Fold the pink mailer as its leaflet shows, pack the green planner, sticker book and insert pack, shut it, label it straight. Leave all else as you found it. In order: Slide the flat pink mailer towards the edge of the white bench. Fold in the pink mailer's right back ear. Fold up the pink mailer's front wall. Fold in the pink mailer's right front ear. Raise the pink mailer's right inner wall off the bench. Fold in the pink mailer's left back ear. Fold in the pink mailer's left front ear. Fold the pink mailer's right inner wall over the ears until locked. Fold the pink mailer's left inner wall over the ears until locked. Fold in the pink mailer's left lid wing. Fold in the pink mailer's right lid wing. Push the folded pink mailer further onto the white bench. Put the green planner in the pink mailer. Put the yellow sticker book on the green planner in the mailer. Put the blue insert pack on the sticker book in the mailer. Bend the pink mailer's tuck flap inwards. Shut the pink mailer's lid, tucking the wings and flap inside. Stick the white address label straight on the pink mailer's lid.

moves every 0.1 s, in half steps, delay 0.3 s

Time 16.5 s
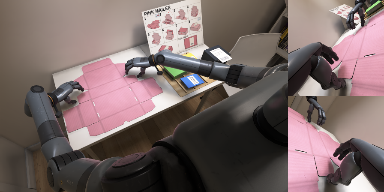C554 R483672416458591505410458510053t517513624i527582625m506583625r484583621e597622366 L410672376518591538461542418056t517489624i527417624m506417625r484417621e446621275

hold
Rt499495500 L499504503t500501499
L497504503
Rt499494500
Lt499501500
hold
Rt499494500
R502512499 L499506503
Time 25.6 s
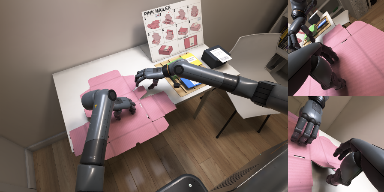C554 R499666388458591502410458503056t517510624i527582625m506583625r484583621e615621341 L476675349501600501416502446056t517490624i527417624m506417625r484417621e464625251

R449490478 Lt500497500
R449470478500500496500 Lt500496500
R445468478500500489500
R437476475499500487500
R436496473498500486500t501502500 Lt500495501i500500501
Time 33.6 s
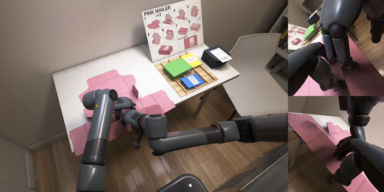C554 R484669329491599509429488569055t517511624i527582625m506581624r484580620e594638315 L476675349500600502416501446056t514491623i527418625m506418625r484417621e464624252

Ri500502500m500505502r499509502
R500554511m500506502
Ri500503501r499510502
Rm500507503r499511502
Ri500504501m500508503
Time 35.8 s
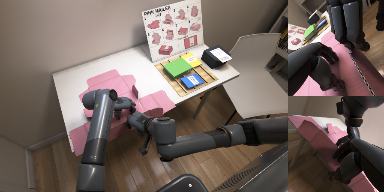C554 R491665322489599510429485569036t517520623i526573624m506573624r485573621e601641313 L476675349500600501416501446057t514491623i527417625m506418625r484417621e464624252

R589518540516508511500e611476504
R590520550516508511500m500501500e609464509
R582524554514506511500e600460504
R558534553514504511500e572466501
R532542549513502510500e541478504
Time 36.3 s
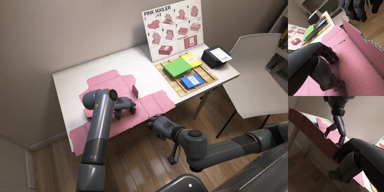C554 R514667324479595523436469571034t517522623i526572625m506573625r485573621e628639310 L476675349500600501416501446057t514491623i527417625m506418625r484417621e464624252

R508540549508502508500e512490508
R490530548503502503500e492498512
R477514547499500498500e480502520
R471504543493500494500e474504525
R465496539484500489500e463504531
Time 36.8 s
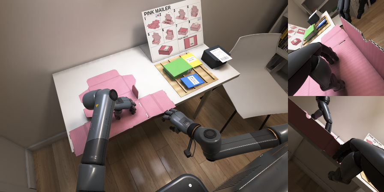C554 R528675337471589534443455568035t517521623i526573625m506573625r485573621e645632312 L476675349500600501416501446057t514491623i527418625m506418625r484417621e464625252

R461490535478500484500e453502538
R458484525475500478500m500501500e444500542
R455480513473500477500
R450478500470500476500i500502500
R447478488473498477500
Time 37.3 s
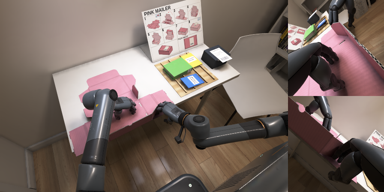C554 R521675347477594526440465572035t517521623i526572625m506573625r485573621e636633319 L476675349500600501416501446057t514491623i527418625m506418625r484417621e464625252

R447480477477498482500
R449484474484500487500
R457490477492500492500
R467496484e465498504
R482502493
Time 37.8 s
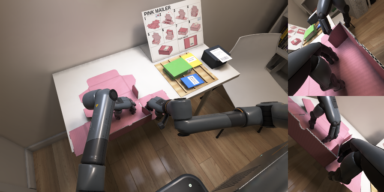C554 R510669345497600503436496577036t517521623i526573625m506573625r485573621e617633327 L476675349500600501416501446057t514491623i527418625m506418625r484417621e464625252

R494502501498500501500
hold
hold
Ri500500499
hold
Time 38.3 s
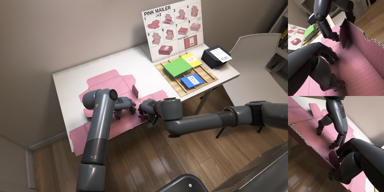C554 R503667341500600500436500577036t517520623i526574625m506573625r485573621e608633328 L476675349500600501416501446057t514491623i527418625m506418625r484417621e464625252

hold
R497502503i500499500
hold
Rt500503500i500500501m500499500r500496500
Rt500504500
Ri500499500
Rt500503500i500497500m500498500r500497500
hold
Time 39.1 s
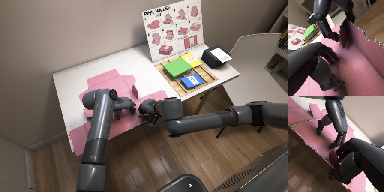C554 R503667341500600500436500577036t517521623i526574624m506573625r485573621e609633328 L476675349500600501416501446057t514491623i527418625m506418625r484417621e464625252

Rr500498500
Rm500499500r500498500
Rt500503500m500499500
R496504500499502498500t501508499i500495499m500497500
R495504498499504498500t501514497i499492498m500496499
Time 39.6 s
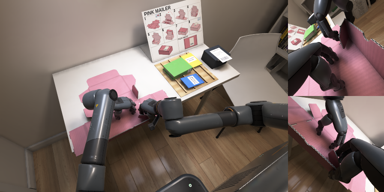C554 R504667341500600500436500577032t517523624i526573625m506571625r486567621e609633328 L476675349500600501416501446057t514491623i527418625m506418625r484417621e464625252

R494504496500506500500t502517495i499490497m500495498
R494504496500506500500i499492498
R495504498499506498500t501511497i499492498m500496499r500497500
R495504498499506498500t500505499i500495499
R495504498500506500500t500502501i500497500
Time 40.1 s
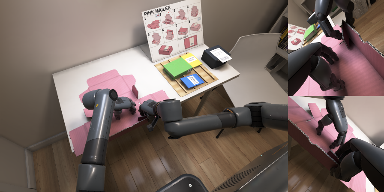C554 R503667340500600500439500579015t517534621i525566623m506566623r486566621e608634327 L476675349500600501416501446057t514491623i527418625m506418625r484417621e464625252

R494504496500504500500t500502500i500497500m500498500r500498500
R495504498500504500500r500498500
R496506500499504498500t501504499i500496500m500497501r500497500
R496506500t501508498i500495499m500497500
R494504501500502500500t502511496i500493498m500497499
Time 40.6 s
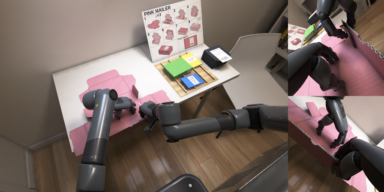C554 R503668338500600500443500582007t517538621i525561623m506562623r486563621e606634326 L476675349500600501416501446057t514491623i527418625m506418625r484417621e464625252

R494504501t502513495i499492497m500497499
Rt502516493i499490496m500497499
Rt503518492i499488495m500497499
Rt503519492i499487495m500497499
Rt503521491i499485494m500494498r500499500
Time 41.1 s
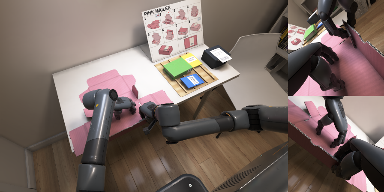C554 R503668338500600501445500583003t516539621i525560623m506558622r486560621e605635325 L476675349500600501416501446057t514491623i527418625m506418625r484417621e464625252

Rt503517494i499487496m500495499r500498500
Rt501506498i500495499m500499500r500499500
R494502502t500499500i500501500m500501500r500501500
R494502502500500500500t500499499m500502499r500503500
R493498503503500501500t500498499i500502499m500502499r500504500
R493490505506498504500i500502500m500503500r500504500
R495482509509496505500t500494501i501506501m500506501r499507500
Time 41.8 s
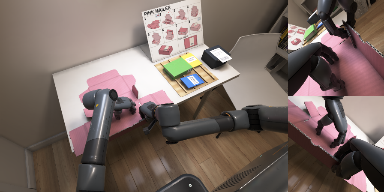C554 R503668338500600501445499583004t516539621i525561624m506558623r486559621e605635325 L476675349500600501416501446057t514491623i527418625m506418625r484417621e464625252

R496470511509494507500t501484502i501514501m500513502r499510500
R496456515510490509500t501475502i502522501m500516502r499516500
R499444518506484504500t502469500i503527499m500516501r499513501
R505438522497478499500t501478500i502520500m500518501r498517500e513476536
R517450530491474495500t500484500i501515500m500520500r498517500e528470538
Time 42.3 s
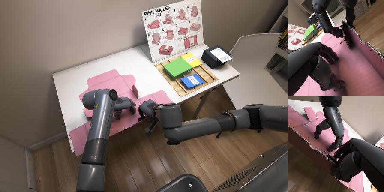C554 R502663339496600507443492582021t516530622i526569624m506566623r486568621e606634326 L476675349500600501416501446057t514491623i527418625m506418625r484417621e464625252

R527466536487470495500t500489500i501511500m500521500r498519500
R535478539485468496500t500488499i501508499m500519500r499516500
R539482540485468496500t500491499
R540484542485468496500r499507499
R539486540484468494500
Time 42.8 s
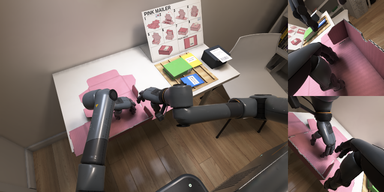C554 R506649344495600503427494568086t517496623i529602624m506595625r483595622e613628334 L476675349500600501416501446057t514491623i527418625m506418625r484417621e464624252

R538486538487468495500
R537488534489468496500
R534496522496468502500
R533506510503470507500
R531514502508470509500
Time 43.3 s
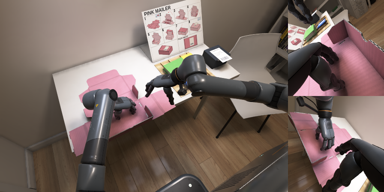C554 R517644354500599489410505543096t517488622i529603624m506607625r482607621e625619340 L476675349500600501416501446057t514491623i527418625m506418625r484417621e464624252

R530516500509468511500
R530518498509468511500
R530518500511470510500
R530516500512470512500
R530516498512468512500
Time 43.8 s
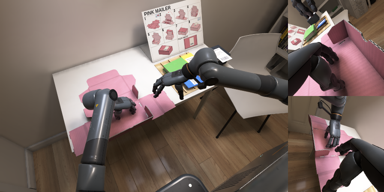C554 R527645356497600492401498514096t517488622i529603624m506607625r482607621e638615338 L476675349500600501416501446057t514491623i527418625m506418625r484417621e464624252

R530518500511468510500
R530518500511470510500
R530516500512470512500
R530516498511468510500
R532518499511468510500
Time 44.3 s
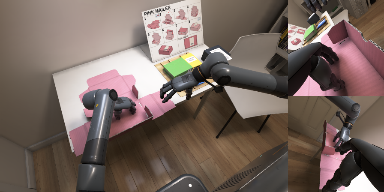C554 R536648354486599500402487484096t517488622i529604624m506607625r482607621e650611333 L476675349500600501416501446057t514491623i527418625m506418625r484417621e464624252

R530518500509468511500
R524514500508474509500e516488491
R517510504507482506500e511490495
R508508503503490503500
hold
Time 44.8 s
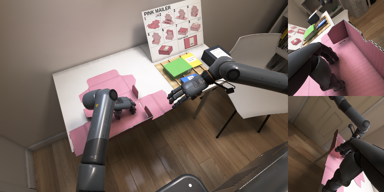C554 R545652353474596505413479455096t517488622i529604624m506607625r482607621e657607329 L476675349500600501416501446057t514491623i527418625m506418625r484417621e464624252

hold
hold
hold
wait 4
Ri500502499r501487502
Rr504458494
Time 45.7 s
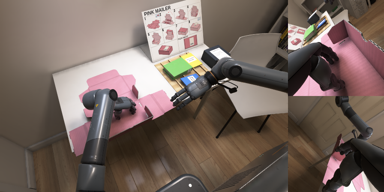C554 R548653353470595506418478447096t517488622i529604624m506607625r482607621e659606328 L476675349500600501416501446057t514491623i527418625m506418625r484417621e464624252

Rr505437468
Rr504449451
Rr501476457
Rr500497476
Rr500500491
Rr500500495
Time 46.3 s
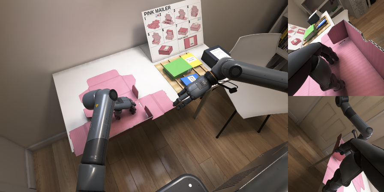C554 R548653353470595506418478447096t517488622i529602625m506607625r487541583e659606328 L476675349500600501416501446057t514491623i527418625m506418625r484417621e464624252

hold
hold
hold
hold
hold
hold
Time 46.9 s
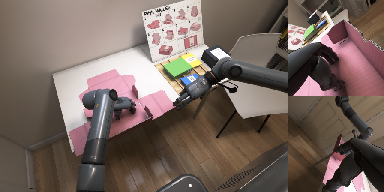C554 R548653353470595506418478447096t517488622i529602625m506607625r487540566e659606328 L476675349500600501416501446057t514491623i527418625m506418625r484417621e464624252

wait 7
R501516506503500507500t500509502i500499500m500497500
R506532508508502514500t500515502i499494500m500491500
R510550509512506523500t500517502i499490500m500488500
R513560510515508529500t500512500m500489500
R514566511517508530500t500510500i499492499m500489500
R514568511517508530500t500504500i499491500m500489500
R514568511516508528500t500505500i500500499m500499500
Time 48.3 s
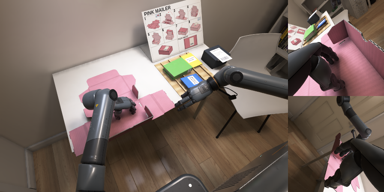C554 R549661354458590513421470447075t517503624i528593625m506597625r487540566e662609322 L476675349500600501416501446057t514491623i527418625m506418625r484417621e464624252

R511570510516506526500t500515499i500497500m500496499r500501498
R501574508510504518500t500501500i500497500m500496500r500501500
R493574509504502509500t500505499i500494500m500493499r500500499
R487560515502500504500t500493500i500498500m500497500r500500501
R483544521e471518515
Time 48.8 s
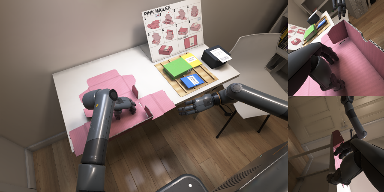C554 R552678357437573528427458447054t517516624i527586625m506587625r487540565e661622304 L476675349500600501416501446057t514491623i527418625m506418625r484417621e464624252

R480524528r500500501e476510526
R479506533
R482482530501498497500
R484460524501496497500
R487440515501494497500
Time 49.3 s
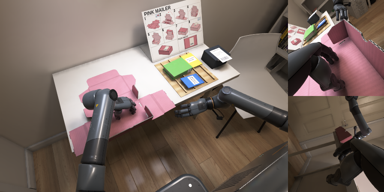C554 R548689362435570529428456446055t517511624i527583625m506583624r487540566e652630304 L476675349500600501416501446057t514491623i527418625m506418625r484417621e464624252

R483426507499494498500
R474424500497494499500e516474528
R463424496496492500500e509476535
R453428492491492500500t497500500e497480538
R447436488486492497500t499500500
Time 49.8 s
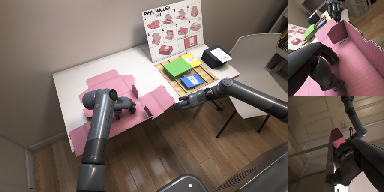C554 R545675364435571526430457442056t519510624i527583625m506583624r487540566e653627310 L476675349500600502416501446057t515491623i527418625m506418625r484417621e464624252

R440444482479494496500
R434452479472496497500
R431464478467496495500
R436474482468496492500
R450480491471500489500
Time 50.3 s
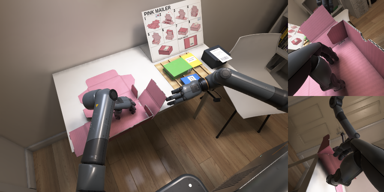C554 R533658359435575513433452443056t516510624i527583625m506583624r487540566e652622320 L476675350500600502416501446057t515491623i527418625m506418625r484417621e464624252

R470480500476502484500
R498476512484504479500
R522470521493506475500
R523464523498506470500
R514460522501506467500
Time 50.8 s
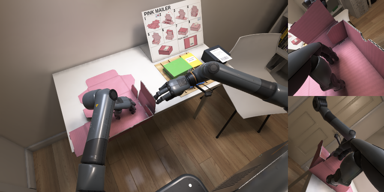C554 R521651355444582492428447456056t516510624i527583625m506582624r487540566e642621330 L476675350500600502416501446057t515491623i527417625m506418625r484417621e464624252

R501460517500508465500
R485462511501508467500
R453468503502506471500
R418474492501504473500
R398480486502504475500
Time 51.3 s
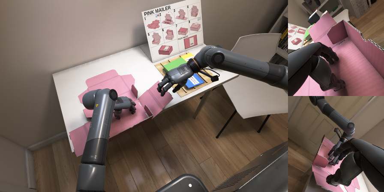C554 R527641360470595494412470462056t516510624i527583625m506583624r487540566e643608340 L476675350500600502416501446057t515491623i527418625m506418625r484417621e464624252

R394484483503504477500
R412488484501504482500
R436490489502504488500
R465496495501502493500
R487502501
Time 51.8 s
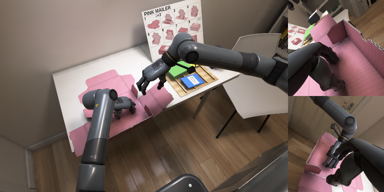C554 R505634357493600498406493465056t516510624i527583625m506583624r487540566e619602353 L476675349500600502416501446057t515491623i527417625m506418625r484417621e464624252

hold
R497502503
hold
hold
Rt500494500i501506500m500506500 L497512493498496496500m500499500
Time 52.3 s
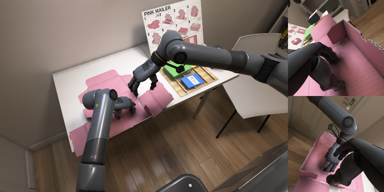C554 R500633356498600499406497467056t516510624i527583625m506583624r487540566e609600355 L476675349500600502416501446057t515491623i527417625m506418625r484417621e464624252

R496504502t500489500i501511500m500512500 L491490493499492494500t502499501i500499500r500499500
R491508500t500484500i501515500m500516500 L473464494503486492500t502501500i500499500m500498500
R484514494t500484499i501513500m500517500 L456440493509482490500t501502500i500498500m500498500r500498500
R475520487m500511500 L434448489510480489500
R466528487t501495499i500505499 L416466487511480486500
R461530486i500503499 L407478488513480485500
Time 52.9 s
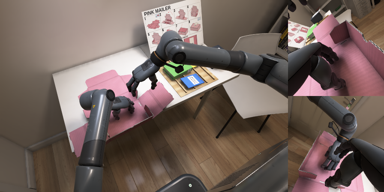C554 R499634356498600498406497467077t516500624i528594625m506594625r487540566e609601354 L473672349503600501419503441057t517490624i527417625m506417625r484416621e463624249

R461532486 L405482491513480485500
R463532486 L410486498516480487500
R465532485 L415492504518478486500
R466530487 L419498509518478486500
R466530487 L422500512519480488500
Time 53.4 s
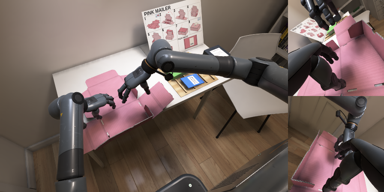C554 R490641353498600499406498467096t517489623i529604624m506605625r487540566e600603353 L452663346514598514433520428059t517491624i527415625m506415625r484415621e459622243

R463530486 L439502509515484489500
R465528485 L457502506512486493500
R473522488 L477500501
R481516491500500500500
R491510495 L500498500500500500500
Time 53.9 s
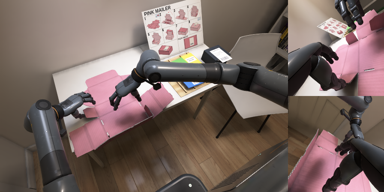C554 R480649349498600499406498467096t517489623i529604624m506605625r487540566e591606350 L431661349522592533451540422059t517491624i527415625m506415625r484415621e458620246

hold
hold
hold
hold
hold
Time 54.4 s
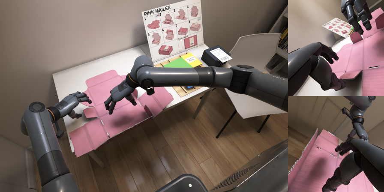C554 R475653347498600499406498466096t517489623i529604624m506605625r487540566e587607348 L428661349522590537454543422059t517491624i527415625m506415625r484415621e458620247

R502498499 L502500499
R503496497 L502498499
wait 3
R500524504 L494510496
R498550505502498499500 L490518491500498500500
R497576503 L487524490
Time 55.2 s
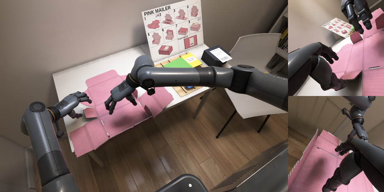C554 R476652347498600499406498467096t517489623i529604624m506605625r487540566e587607348 L428661349522590536454543422059t517491624i527415625m506415625r484415621e458620246

R498590501 L490524491
R500582500e490520482 L494516496501500502500
R500562500500500500500
R502546499
R501538497 L503502501
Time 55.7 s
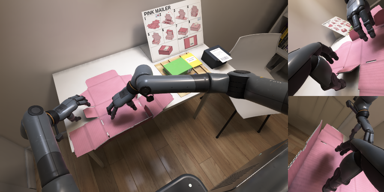C554 R475668348498600499406498466096t517489623i529604624m506605625r487540566e585611344 L425666347522590537455543421059t517491624i527415625m506415625r484415621e458620247

R504538498 L506514504
R504544500 L513526510
Rt500503501m500503501 L525524522
R507544501t500505502 L537512530
Rm500505501 L542490532496500500500
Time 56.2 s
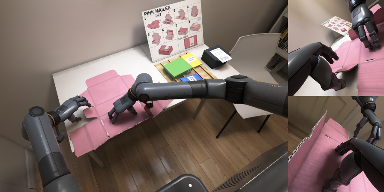C554 R475676348497600500406497466096t517486622i529604624m506603624r487540566e583614342 L426667347521590537455543422059t517491624i527415625m506415625r484415621e459621248

Rt501507502m500506501 L542472532494500501500
Rm500507501 L546470535493500503500
Rt501508503 L552482539490500507500
Rt501508503m500508502 L553500542487500506500
Rt501508503 L551518541487500506500
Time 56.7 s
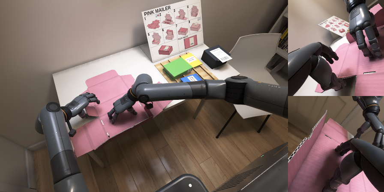C554 R474676348496600501406497466096t516485621i529604624m506602624r487540566e583614342 L437666353520591535454541421059t517491624i527415625m506415625r484415621e462624247

Rt501509503m500509501 L541534534489500505500
L532542528493500503500
Rm500509500 L517540519
R504546500t501509502 L506528513498500501500t501498500
Rm500509500 L493500505496500502500
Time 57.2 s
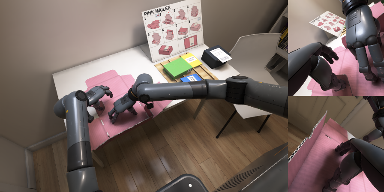C554 R475676348496600501406496466096t517487622i529604624m506603625r487540566e583614342 L451666362514596525452529417061t516493623i527415625m506415625r484415621e464625251

Rt501510503m500510500 L485468500494500502500
L474442496494498502500
L470432487492498501500t500499500e467474484
Rt501510503m500508499 L471442464494492501500e471486458
Rt502511503 L478460440496486500500t499500500
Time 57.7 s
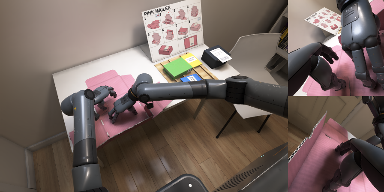C554 R475676348496600501406497466096t517487622i529604624m506605625r487540566e583614342 L454667363512597522451525416059t517491623i527415625m506415625r484415621e465625253

Rm500503499 L486478417497478499500t500501500
Rm500501500 L491488404499474498500
Rt502512503m500500501 L495494398499472498500
Rt502513503m500499501 L495496399499472498500
Rm500498502 L496498417497476499500
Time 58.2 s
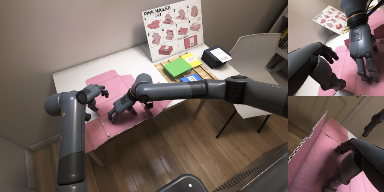C554 R475676348497600501406498466096t517487622i529604624m506610624r487540566e583614342 L449652350508598520461521411059t517491623i527415625m506415625r484415621e459623237

Rt502514504m500497502 L496500441497482499500
Rt502515504m500496502 L494504472
Rm500495502
Rt502515504m500494502
Rt502516504m500493502
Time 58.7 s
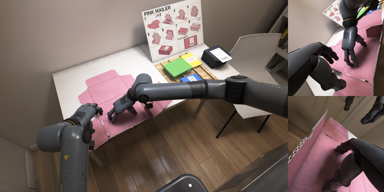C554 R475676348497600501406498466096t517486622i529604624m506610624r487540566e583614342 L449649325503598521482521404060t517491623i527415625m506415625r484415621e466625210

Rm500492502
hold
Rt502517505m500491503 L493506505
Rt503518505i500501499m500490503 L491508508
Ri500500499m500489503 L490510511
Rt503518505i500501500m500488503
